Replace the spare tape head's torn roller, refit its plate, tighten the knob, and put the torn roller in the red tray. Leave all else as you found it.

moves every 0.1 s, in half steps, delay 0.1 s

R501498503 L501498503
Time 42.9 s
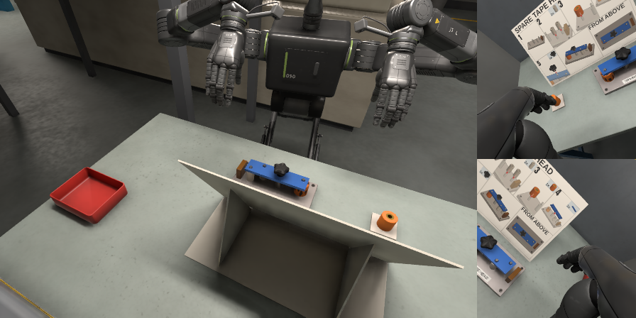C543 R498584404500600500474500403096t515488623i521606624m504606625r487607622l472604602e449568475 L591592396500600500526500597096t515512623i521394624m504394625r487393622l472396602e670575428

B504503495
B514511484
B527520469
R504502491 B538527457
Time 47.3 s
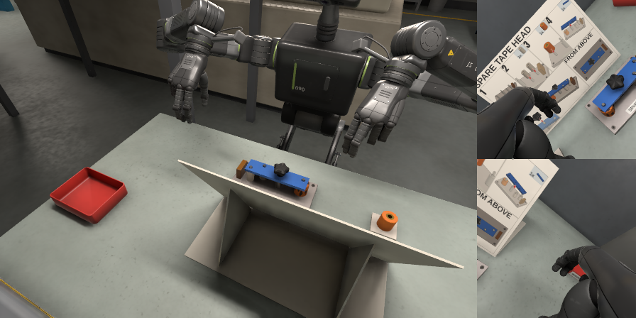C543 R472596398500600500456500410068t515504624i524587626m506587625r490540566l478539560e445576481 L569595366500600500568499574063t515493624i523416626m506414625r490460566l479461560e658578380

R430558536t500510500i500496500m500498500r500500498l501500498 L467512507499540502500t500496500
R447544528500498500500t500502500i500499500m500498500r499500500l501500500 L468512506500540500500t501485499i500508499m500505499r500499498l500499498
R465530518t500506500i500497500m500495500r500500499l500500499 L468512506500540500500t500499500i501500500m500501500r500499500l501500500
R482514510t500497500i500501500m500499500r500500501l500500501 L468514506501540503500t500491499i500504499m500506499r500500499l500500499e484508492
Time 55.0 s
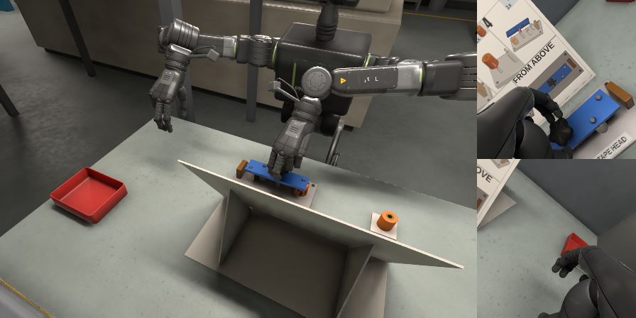C543 R457608406500600500457500410062t515508624i524585626m506585625r490540566l479539560e441585498 L531622373501600500564499577044t515483624i524424625m506424625r490459564l479460557e624561377

L501498498502590501500r500500502
L501498498502586501500r500501501
L500496500502586501500r500501501l501501501e501576479
L502498501501588503500e482598476
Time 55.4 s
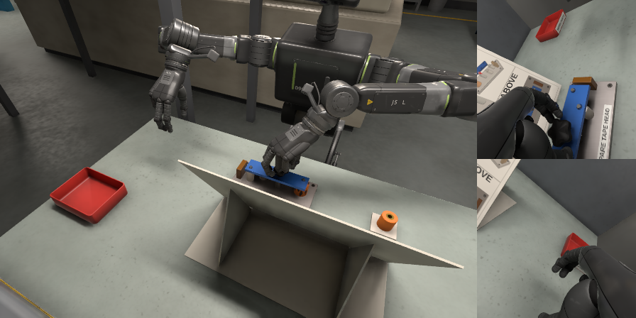C543 R457608405500600500457500410062t515508624i524585626m506585625r490540566l479539560e441585498 L530622372501600500599499514044t515483624i524424625m506424625r490459566l478460559e632576373

L503500499502598501500e459608479
L504500500500606500500
L502498501500612500500
L501496503500608500500t500497500i500503500m500502500
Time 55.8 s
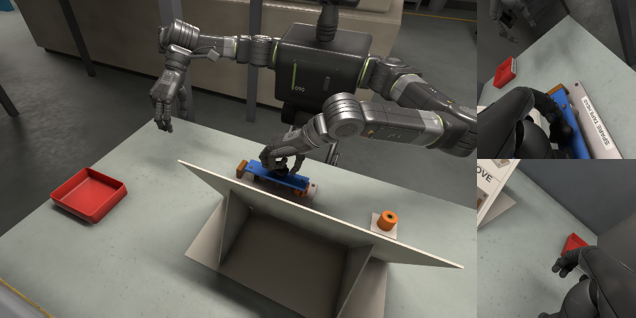C543 R458608405500600500456500410062t515508624i524585626m506585625r490540566l479539560e441586498 L531622372500600500589500455044t515483624i524424625m506424625r490460566l479461560e625590370

L501498503500574500500t500492500i500508500m500508500
L502498501500530500500t500494500i500506500m500505500
L504498500t500489498i500504499m500504499r500500499l500500499
L504498500498492499500t502476493i499511497m500509497r500500497l500500498
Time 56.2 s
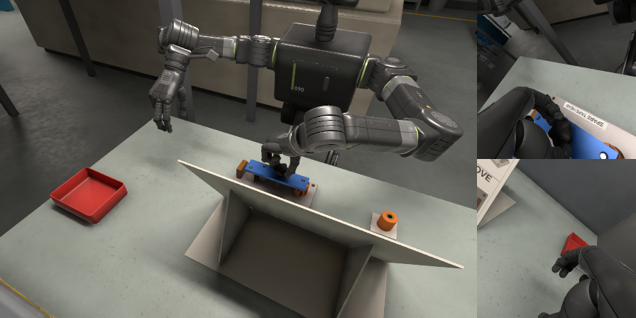C543 R457608406500600500456500410062t515508624i524585626m506585625r490540566l479539560e441586498 L530622372500600501555501416033t515477624i524429626m506429625r490460566l479461560e612593371

L503498502498452499500t504463485i498519494m500517493l501500497
L503498502498410499500t505463484i497520494m500518493r500500497e580488497
L503496502500392500500t505462484i497521494m499519493r500500497l501499497
L503496502499394502500r500500497e574456507
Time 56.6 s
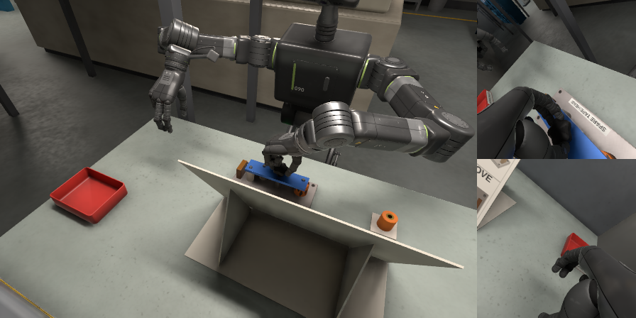C543 R457608405500600500457500410062t515508624i524585626m506585625r490540566l479539560e441586498 L531622372501600500578499438029t515474624i524430625m506430624r490460563l479461557e621592370

L502496501499400502500r500500497l500500498
L502498501499404502500t505463485m500518493r500500497l500500498
L502498501500404500500t505466486i497519494m500517493l500500498e511448509
L502498501500404500500t505468488i497517495m500515494r500499498l500499498e491438511
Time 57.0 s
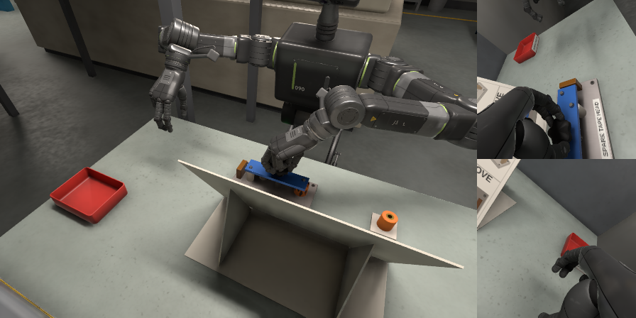C543 R457608406500600500456500410062t515508624i524585626m506585625r490540566l479539560e441585498 L531622373500600500600500505028t514474624i525431625m505431625r490460559l479461554e632584371

L502498501500404500500t505470489i497516495m500514495
L502498501500400500500t504471490r500499498l500499499e449446510
L503498499500390500500t504472490i497515495m500513495r499499499l500499499
L503498499500384500500
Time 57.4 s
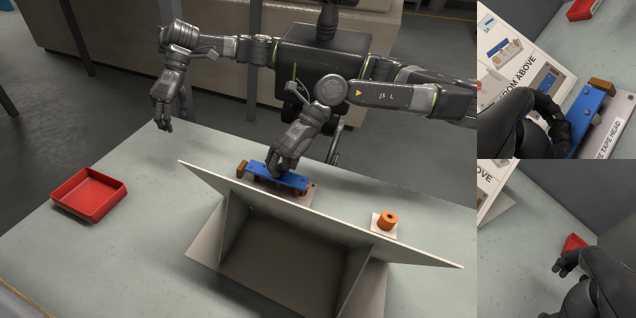C543 R457608406500600500457500410062t515508624i524585626m506585625r490540566l479539560e441585498 L531622373500600500574500567029t515474624i524431625m506431625r490459557l479460552e627572373

L503498499500382500500r500498499l500499499e394466520
L503498499500382500500t503469489i498517496m500514495
L503498499498380499500t504466487i498518495m500515494e390480531
L503498499499382497500e396462547
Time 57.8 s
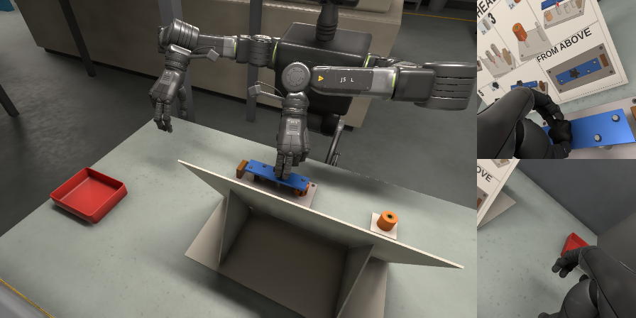C543 R457608406500600500457500410062t515508624i524585626m506585625r490540566l479539560e441585498 L530622373499600500501500600029t516475624i524431625m506432624r490457556l478458551e608565377

L503498499501382498500t504466487m500514495r499500500e402450561
L503498499500380500500t503467488i497516495e411462562
L503496499499382502500t503470490i497515496m500512496e429516528
L503496499500414500500t501486497i499507499m500506498
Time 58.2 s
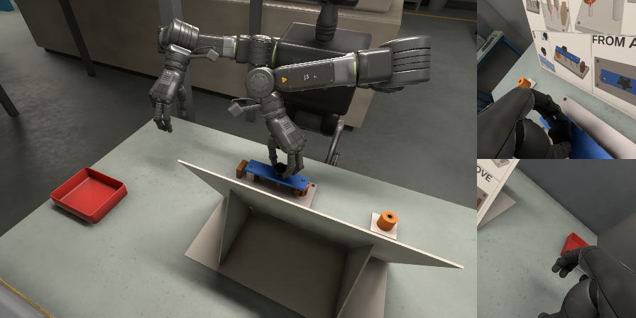C543 R457608406500600500456500410062t515508624i524585626m506585625r490540566l479539560e441586497 L530622373500600499420501559029t515475624i525431625m506431625r490457556l478458551e585559389

L506498499502458501500t501500500i501500500m500501500r501500500
L504498500502488501500t502501500i500499500m500499500
Lt502501500i500498500m500498500
Lt502500500i500497500
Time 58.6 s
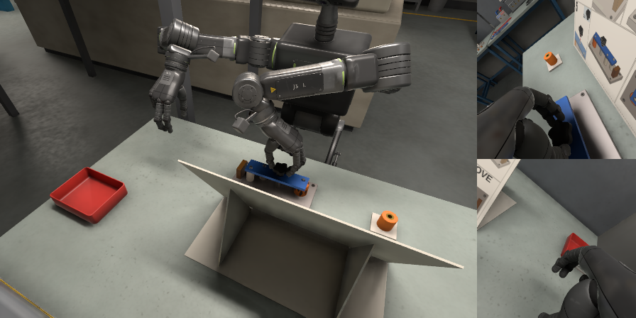C543 R458608405500600500457500410062t515508624i524585626m506585625r490540566l479539560e441585497 L531622372500600499406501533033t514479625i525430625m506430625r491457556l478458551e583562389

Lt502502500i500496500m500496500
Lt501506500i499495500m500494500r499500503l500502504
Lm500496500r499501504l500501503
Lt499502500m500498500r500502507l501502505
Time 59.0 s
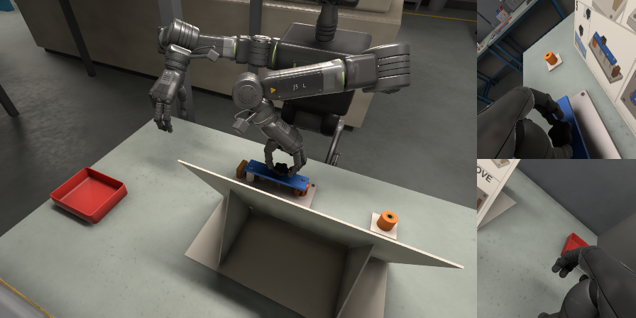C543 R457608405500600500457500410062t515508624i524585626m506585625r490540566l479539560e441586497 L531622372500600500406500533040t516481625i525426625m506426625r490457557l478459551e583562389

L503498502500510500500l501501503
L502498501500552500500r500499503l500500502e519474503
L502498501499592502500r500500502l500500502e543458499
L503496502500614500500
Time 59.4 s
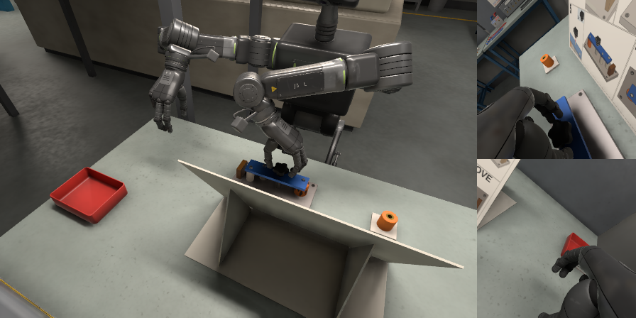C543 R457608405500600500457500410062t515508624i524585626m506585625r490540566l479539560e441586498 L530622372500600500416500555044t515483625i524424625m506424625r490459564l478460556e587557389

L505498503502616501500r500501502l500500502
L504498500502616501500l500500502
L503498499500616500500
L502498501499618502500e603514469
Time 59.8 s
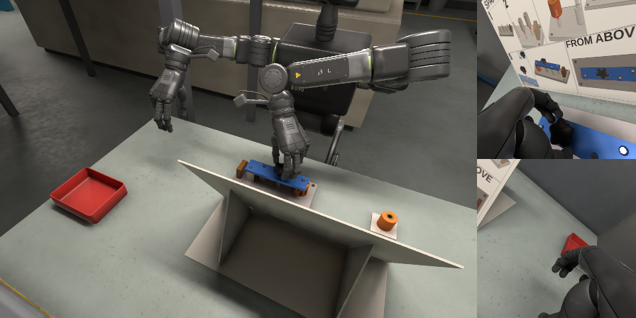C543 R457608405500600500457500410062t515508624i524585626m506585625r490540566l479539560e441586497 L531622372500600500484500599044t515483625i524424625m506424625r490460566l478461559e605555383

L501498503501616503500
L503498502502614501500
L504500500500612500500e592544478
L503500499501602503500
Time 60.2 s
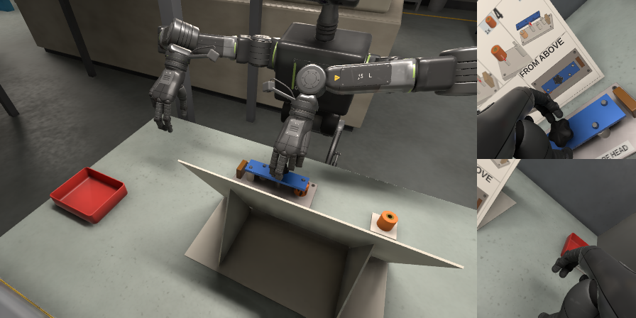C543 R458608406500600500457500410062t515508624i524585626m506585625r490540566l479539560e441585498 L531622373501600500561500579044t515483625i524424625m506424625r490460566l478461559e625562377

L501498498501594503500
L501498498502586501500
L501498498502584501500e513544487
L503500499502584501500
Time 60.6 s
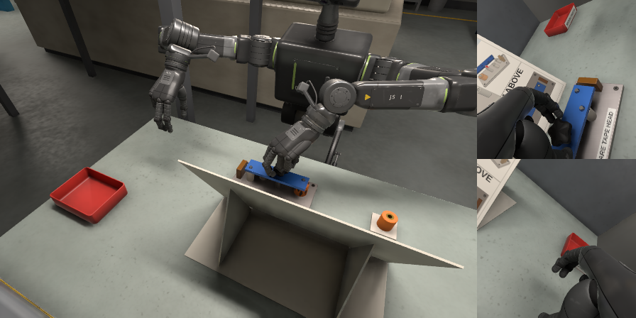C543 R457608405500600500457500410062t515508624i524585626m506585625r490540566l479539560e441585498 L531622373500600499595500531044t515483625i524424625m506424625r490460566l478461559e632569375

L503500499502588501500
L502500501500594500500e463556483
L500498500500598500500
L502498501500608500500e420536491
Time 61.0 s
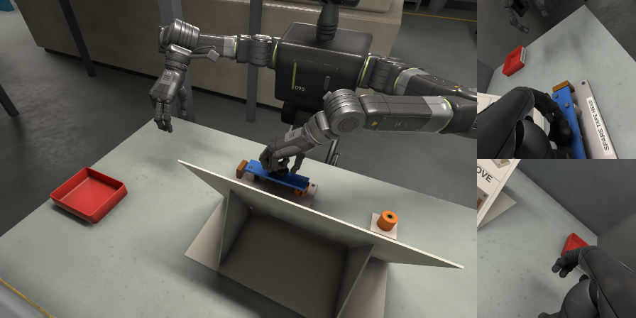C543 R458608405500600500457500410062t515508624i524585626m506585625r490540566l479539560e441585498 L531622372501600500596500470044t515483625i524424625m506424625r490460566l478461559e629580372

L502500501500614500500
L501498503500618500500
L501498503500608500500t500496500i500504500m500503500e387504518
L502500504500568500500t500490500i500509500m500509500
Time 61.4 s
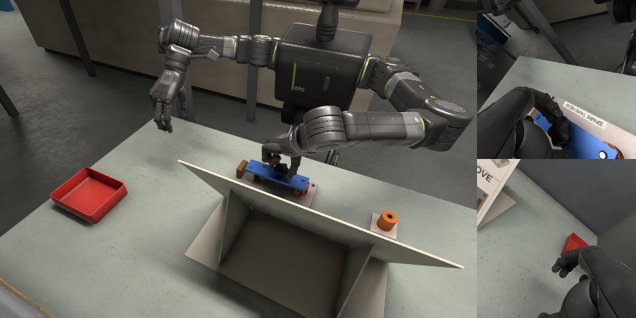C543 R457608405500600500457500410062t515508624i524585626m506585625r490540566l479539560e441586498 L530622372500600500546500411044t515483625i524424625m506424625r490460566l478461559e611586371

L504498500498528499500t500498500i500501500m500501500
Lt501487498i499505499m500504499r500500499l501500499
L504498500498488499500t503473492i498511497m499510496r500500497l501500497
L502498501498446499500t504461484i498519494m499518493
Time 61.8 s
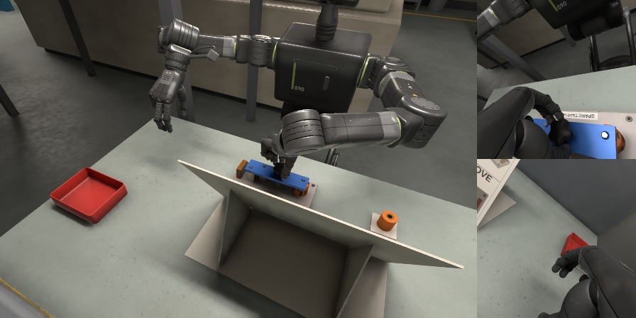C543 R457608405500600500457500410062t515508624i524585626m506585625r490540566l479539560e441585498 L530622372500600501517501401034t515478625i524429625m506429625r490460566l478461559e602586373

L501498503500406500500t505462484i498518494r500500497l501500497e595496485
L502496501499386502500t503468488i498517495m500515495r500500497
L502496501499386502500t503472491i498514497m500514496l500500498
L501496503500390500500t503472490i498514496r500500497l500500498e586460507
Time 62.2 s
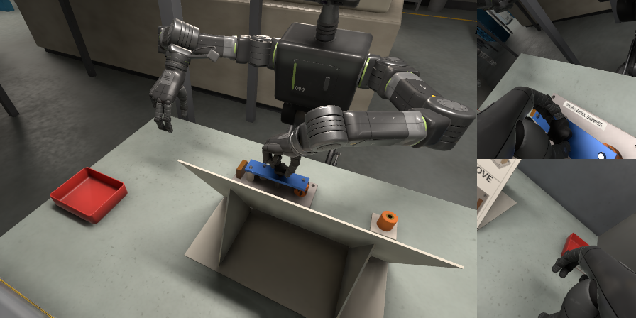C543 R458608405500600500457500410062t515508624i524585626m506585625r490540566l479539560e441585498 L531622372501600500566499425029t515475624i524431625m506430624r490460562l479461556e617585371

L502498501502396501500l500500498e566436516
L500498500501404503500r500499497l500499498
L500498500499412502500l500499498
L500498500500414500500t503474492i498512497m499512496
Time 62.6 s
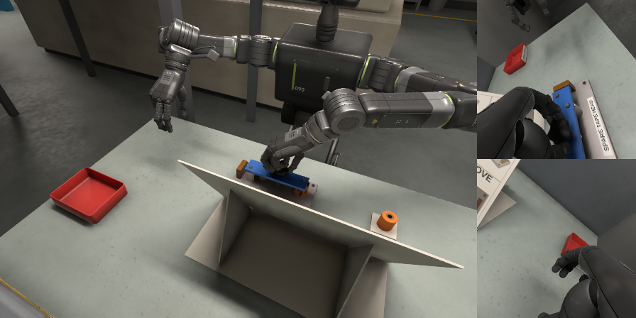C543 R457608406500600500457500410062t515508624i524585626m506585625r490540566l479539560e441586498 L531622373500600500599500489029t515475624i524432625m507431625r491460559l479460553e632574373

L500498500500414500500t504470490i498514496m499514495r499499498l500499499e487430525
L502498501500416500500t504471490i498513496m499513495l500499499
L503498499500412500500r499499499e459456516
L503498499500400500500t503473491i497512497m499512496r500498499e439480506
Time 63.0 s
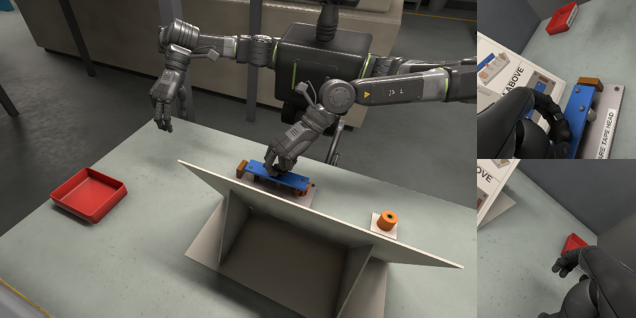C543 R457608406500600500457500410062t515508624i524585626m506585625r490540566l479539560e441585498 L530622373500600500588500547029t515475624i525432625m507431625r490458556l478459551e630560378

L503498499500388500500t503476493i498511498m499511497
L503498499500382500500t503474492i498512497m499512496
L503498499500382500500t503470490i498514496m500514495e390470531
L503498499500380500500t503467488i497515495m500515494
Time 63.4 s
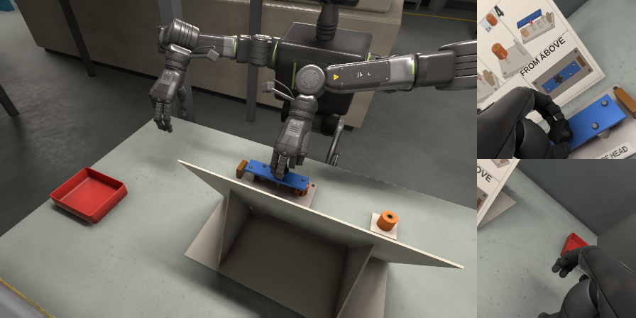C543 R457608406500600500456500410062t515508624i524585626m506585625r490540566l479539560e441585498 L530622373500600500522500598029t515476624i524432625m506431625r490457556l478458551e609554383

L503498499498382499500t503471490i498513496m499512495e395492535
L504498500500382500500t504468488i498514496m499514495e399502535
L504498500500382500500t504466488i498515496
L504496500500380500500t504466487m500515494e423544512
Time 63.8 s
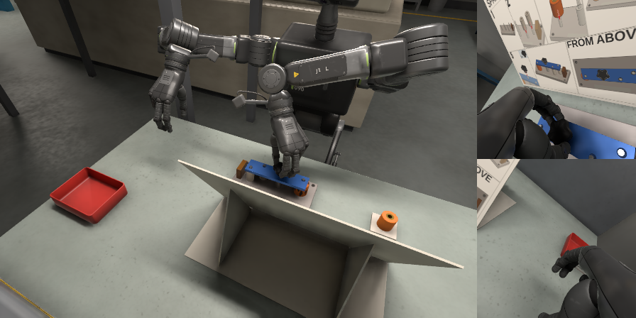C543 R457608405500600500457500410062t515508624i524585626m506585625r490540566l479539560e441585498 L530622372500600500452500588029t515476624i524432625m506431625r490457556l478458551e594553388

L504496500501390498500t503475492i498511497m500511496e440562497
L504498500501430498500t501493498i499503499m500503499
L503498502500484500500t500501500i500499500m499500500e492520495
L503498502499546502500t501501500i500498500m499499500e518478502
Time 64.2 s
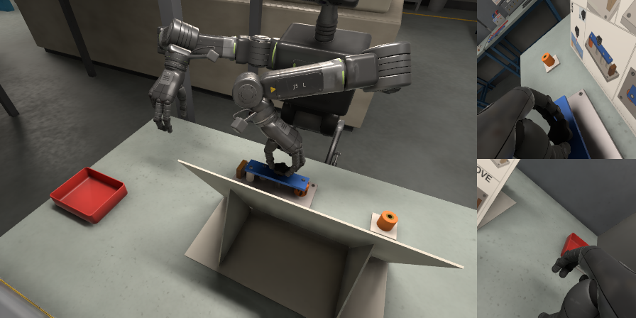C543 R457608405500600500457500410062t515508624i524585626m506585625r490540566l479539560e441585497 L530622372501600500406500534030t514476624i524432625m507431625r490457556l478458551e583562389

L503498502502592501500t501501500i500498500m500498500e546450503
L503498502500616500500t500501500i500498500m500497500
L503496502500620500500t500506500i500494500m500494500r500501502l500501501
L503500499500618500500t500505500m500495500r500502504l500501504
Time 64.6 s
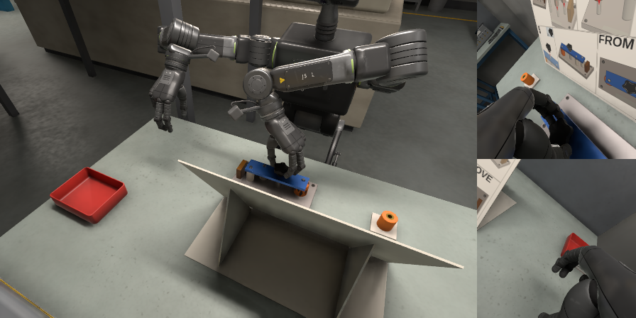C543 R457608406500600500457500410062t515508624i524585626m506585625r490540566l479539560e441585498 L530622373500600500445500583036t515479624i524428625m506428625r490457556l478458551e595554387

L503498499502616501500t500503500i500497500m500497500r500503505l500501503
L502498501502618501500r500501506l501501505
L503496502501616503500l500500503e608528469
L503496502499616502500r500499503l500500503
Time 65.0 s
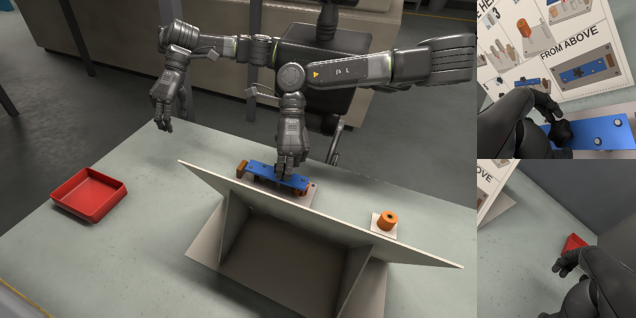C543 R457608405500600500457500410062t515508624i524585626m506585625r490540566l479539560e441585498 L530622372501600501514499599045t515483624i524424625m506424625r490460561l478460555e610556381

L503498502499610502500r500500502e591546477
L503500499502602501500r500500502
L501498498502592501500l501500501
L501498498502588501500r500501501e534550484
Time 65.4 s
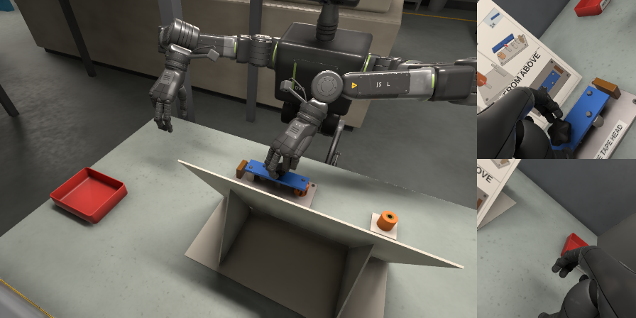C543 R458608405500600500457500410062t515508624i524585626m506585625r490540566l479539560e441585498 L531622373501600499580500560044t515483624i524424625m506424625r490459565l478460558e628564376

L501498498502588501500r500501501
L503498499502588501500l500501501e501588477
L502500501502592501500e477616473
L503500499502600501500e452606479
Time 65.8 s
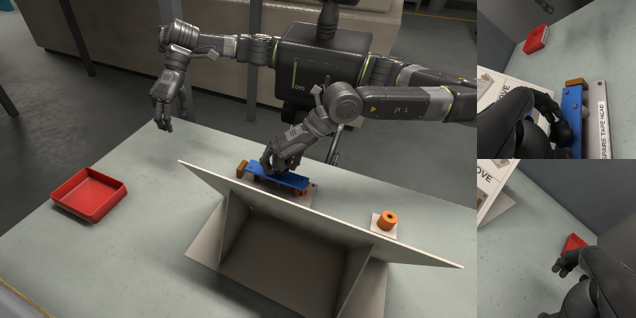C543 R457608406500600500456500410062t515508624i524585626m506585625r490540566l479539560e441586498 L530622373501600500600499494044t515483624i524424625m506424625r490460566l479461559e631583371

L503498499502606501500
L503498502500612500500
L501496503500596500500t500495500i500505500m500505500
L500498504500556500500t500489500i500511500m500510500
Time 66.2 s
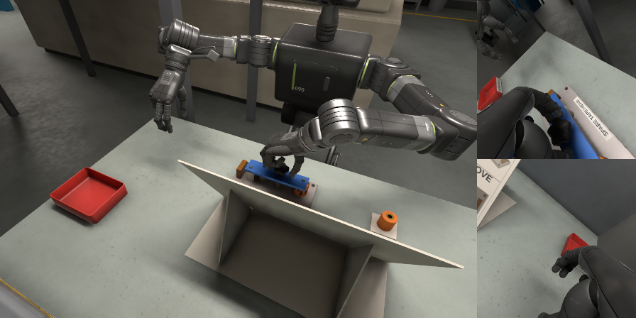C543 R458608405500600500457500410062t515508624i524585626m506585625r490540566l479539560e441586498 L531622372500600500575500434044t515483624i524424625m506424625r490460566l478461559e620592370

Lt500494500i500505500m500505500
Lt501491498i499503499m500503499r500500499l501500499
L504498500500500500500t502476493i498509497m500507497r500500497l501499498
Lt504463485i498517494m500515493l501500497
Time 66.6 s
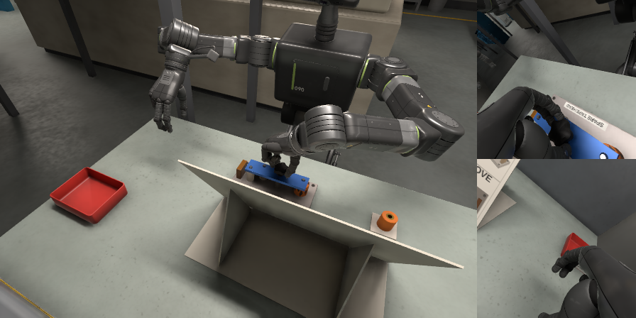C543 R458608405500600500457500410062t515508624i524585626m506585625r490540566l479539560e441586498 L530622372500600500557500418032t515477624i524430625m506430625r490460566l479461559e613593371

Lt504462484i498519494m500517493r500500497
L501496503500480500500t504461484i498521494m499519493r500500497l500500498
L501496503498436499500r500500497l500500498e559490497
L502498501498400499500r500500497l500500498
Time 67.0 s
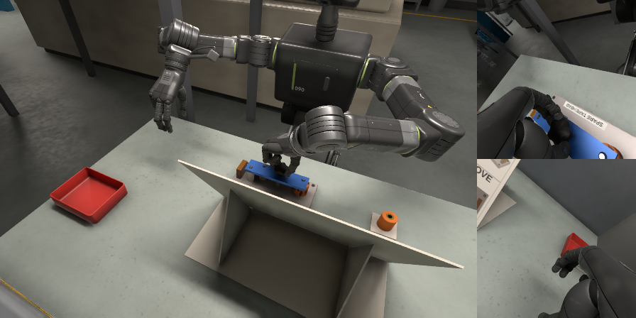C543 R457608405500600500457500410062t515508624i524585626m506585625r490540566l479539560e441586498 L530622372500600500560500420029t515475624i524432625m506431624r490460562l479461556e614593371

L502498501499392502500t504463485i497517494m500517493r500500497l500499498e583470503
L503498499501396503500t504466487i497516495m500515494l500499498e564456508
L503498499499400502500t504469489i497514496m500514495r500499498l500499498
L502498501500402500500t504471490i497513496m499513495l500499498
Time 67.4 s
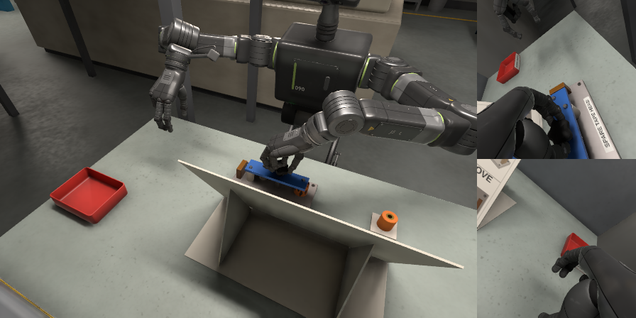C543 R458608406500600500457500410062t515508624i524585626m506585625r490540566l479539560e441585498 L530622373501600500598499479029t514475624i525432625m506431625r490460559l479460553e629586371

L502498501500404500500t504472490r500499498e501446510
L502498501502406501500t504473491i498513496m500512496r499499499l500499499e481440511
L503498499500404500500r499499499
L502498501500394500500t504471490i498514496m500513495r500498499e437448509
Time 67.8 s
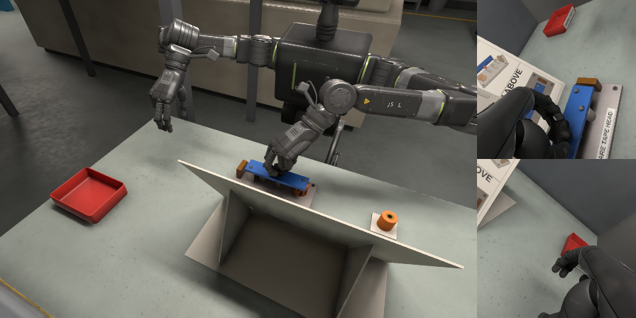C543 R457608405500600500457500410062t515508624i524585626m506585625r490540566l479539560e441585498 L530622373500600500590500544029t515475624i524432625m506431625r490459557l478459551e631575373

L502498501500386500500t503470490i498515496m499514495
L502498501500380500500t503470489e398460518
L503498499500382500500
L503498499498380499500e390480527
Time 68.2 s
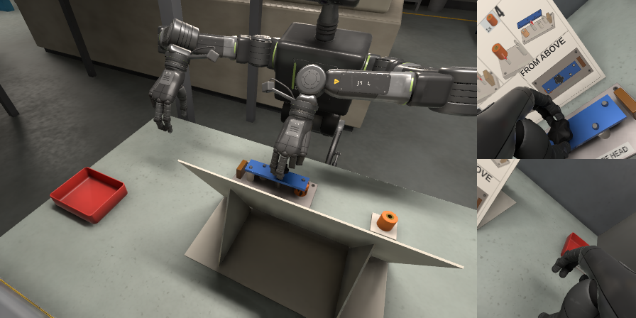C543 R457608406500600500457500410062t515508624i524585626m506585625r490540566l479539560e441585498 L530622373500600501533500594029t515475624i524432625m506431625r490457556l478458551e616566376

L503498499501382498500e395474537
L504498500501380498500e398462551
L504498500501380498500e406462558
L503498502500380500500e416490546
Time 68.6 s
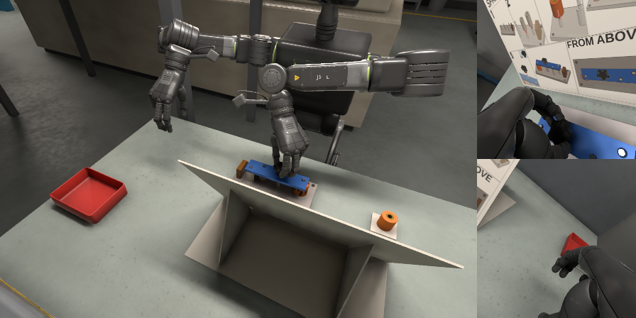C543 R457608406500600500456500410062t515508624i524585626m506585625r490540566l479539560e441585498 L530622372500600500452500588029t515476624i524432625m506431625r490457556l478458551e595560383

L503496502500390500500t503478494i498510497m500509497e436530518
L504498500502430501500t501494499i499503499m500503499
L504498500502482501500t500501500i500499500m500499500
L503498502502546501500t501501500e515470507
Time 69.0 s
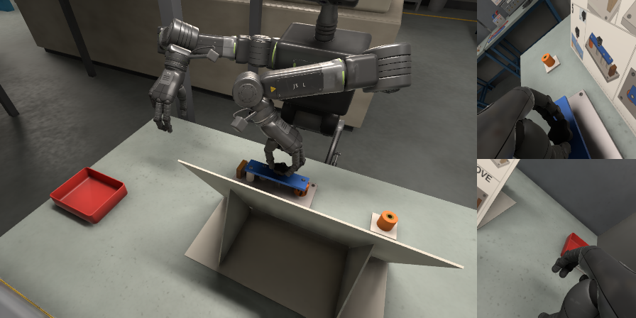C543 R457608405500600500457500410062t515508624i524585626m506585625r490540566l479539560e441585497 L530622372500600500406500535030t514477624i524432625m506431625r490457556l478458551e583562388

L501498503500592500500t501501500i500498500m500498500e541448507
L503498502500614500500t500501500i500497500m500497500
L503500502500620500500t499505499i500494500m500494500r500501502l500501501
L502498501502618501500t499505500i500494500m500494500r500501504l501502503
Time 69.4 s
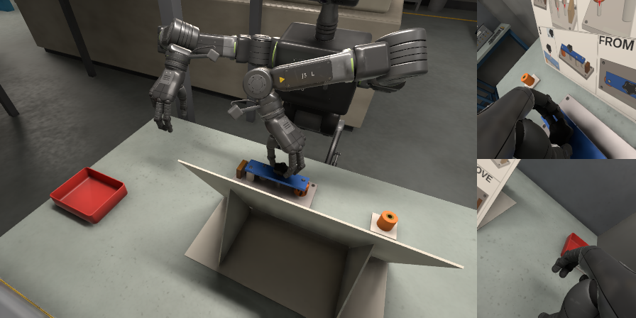C543 R457608406500600500457500410062t515508624i524585626m506585625r490540566l479539560e441585498 L531622372500600500444500583036t516479624i524429625m506428625r490457556l478458551e595554387

L502496501502616501500t500503500m500497500l501502506
L502496501500616500500i500499500r500501506l500500504
L503498502499616502500l500500502e606530468
L503498502501616503500t500499500r500501505l500500502
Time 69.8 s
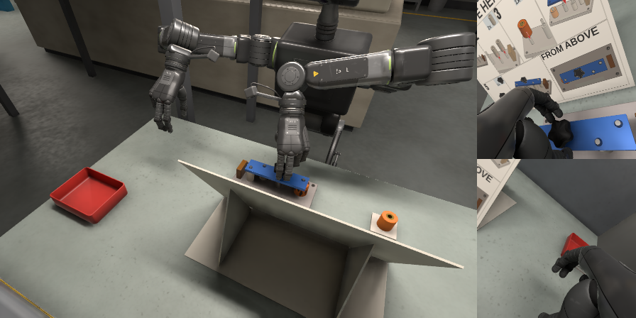C543 R457608405500600500457500410062t515508624i524585626m506585625r490540566l479539560e441585498 L530622372501600500524500597045t515483624i524424625m506423625r491459562l478460556e615557380

L502498501502612501500r499500502e592542478
L503498499502602501500r499500502l500500502
L500498500501592503500r500500501
L502498501501588503500
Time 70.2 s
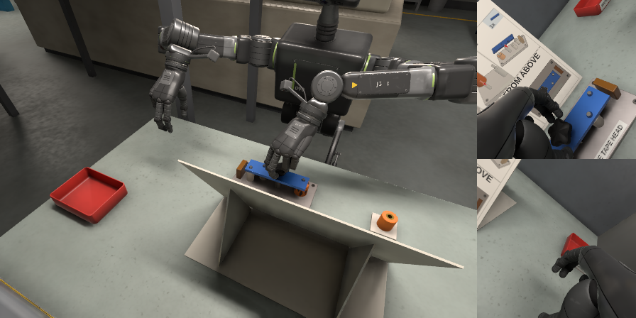C543 R458608405500600500457500410062t515508624i524585626m506585625r490540566l479539560e441585498 L530622373501600500580499560044t515483624i524424625m506424625r490459565l478460558e628563377

L501498498502588501500l501501501
L501498498502586501500e496586476
L500498500502590501500e474612474
L503500499502598501500e449604479
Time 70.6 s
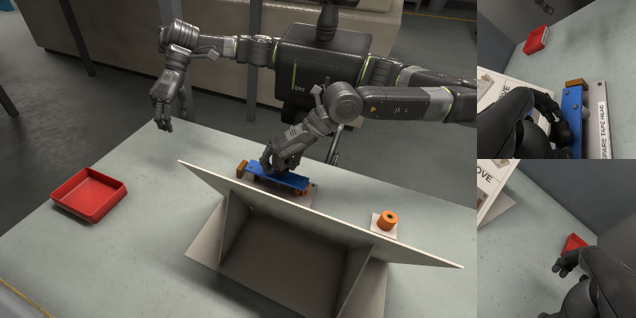C543 R457608406500600500457500410062t515508624i524585626m506585625r490540566l479539560e441586498 L530621373500600499600500502044t515483624i524424625m506424625r490460566l479461559e632576373

L504500500500608500500
L503500502500614500500
L501498503500598500500t500495500i500505500m500505500
L501498503500556500500t500489500i500511500m500510500
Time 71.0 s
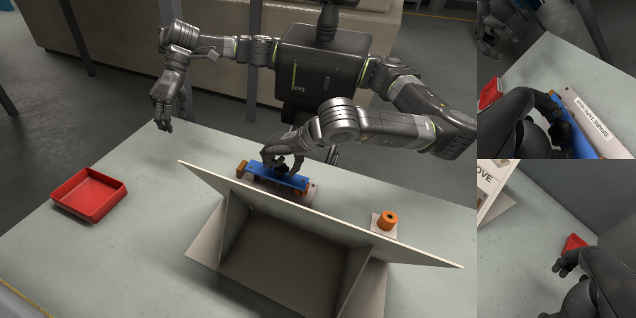C543 R458608405500600500457500410062t515508624i524585626m506585625r490540566l479539560e441585498 L531622372500600500575500434044t515483624i524424625m506424625r490460566l479461560e619592370

L502498501498498499500t500496500i499503500m500503500
R504496500 L504498500498438499500t501486497i499505499m500505498r500500498l500500499e554490497
L504498500500402500500t503471490i498511496m500510495r500500497l500500497
L503496502500392500500t505461484i498520494m499517493l501500497e582470502
